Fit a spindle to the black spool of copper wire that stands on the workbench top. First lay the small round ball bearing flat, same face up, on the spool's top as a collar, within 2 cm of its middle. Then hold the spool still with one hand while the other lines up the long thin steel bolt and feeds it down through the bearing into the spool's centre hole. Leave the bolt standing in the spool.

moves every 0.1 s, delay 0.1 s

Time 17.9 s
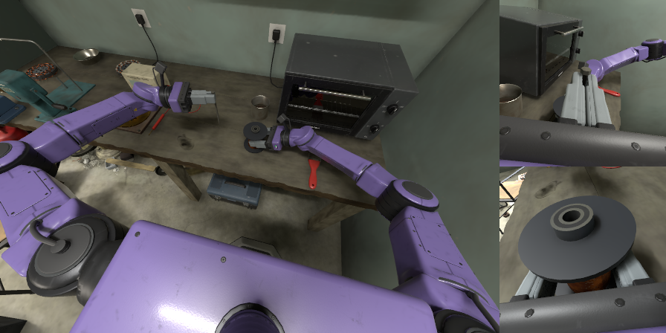C559 R504639367411534531533500594061e594598280 L473588366600502501501500400005e381573291

L524503500
L533503500
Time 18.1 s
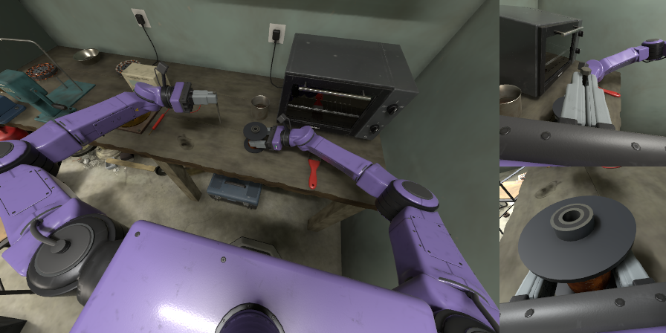C559 R504639367411534531533500594061e594598280 L475588366600502500500500400005e381574292

L540504500
L544504500
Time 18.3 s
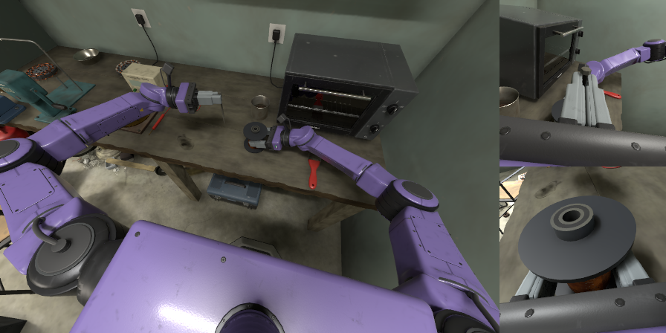C559 R504639367411534531533500594061e594598280 L479589366600502500500500400005e382574294

L546505500
L547505500e518519518
